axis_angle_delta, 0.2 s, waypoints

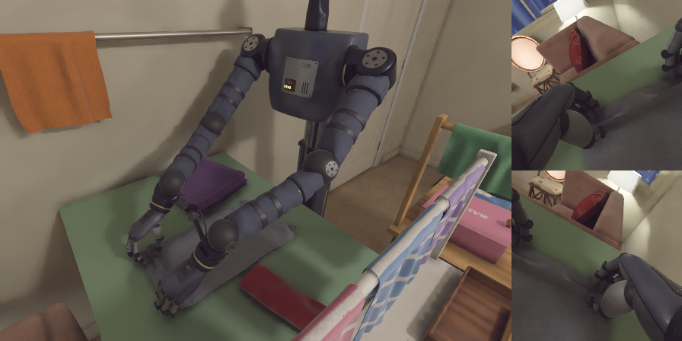R 699 -71 817, 10 19 -98, 99 -15 7, 17, tips 15 34 123, 21 65 124, 4 67 124, -12 67 121, -28 69 110. L 724 85 817, 4 -22 -98, -99 15 -7, 19, tips 16 -32 123, 21 -66 125, 4 -66 125, -12 -66 121, -28 -69 109. Base. Camera 905 490 1441, -65 -55 -53, -66 75 3

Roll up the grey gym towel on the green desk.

right position: 0.0 0.0 -0.1; rotation: 0.67 0.74 0.01 0.1; gripper: 3.1; thumb: -0.1 -1.2 0.2; index: 0.1 0.3 0.1; middle: 0.0 0.3 0.1; ring: 0.0 0.3 0.1; little: 0.0 0.2 0.0
left position: 0.0 0.0 -0.1; rotation: -0.10 0.97 -0.20 0.1; gripper: 3.2; thumb: -0.1 1.1 0.1; index: 0.0 -0.2 0.1; middle: 0.0 -0.3 0.1; ring: 0.0 -0.4 0.0; little: 0.0 -0.2 0.0
base: 0.0 0.0 0.0
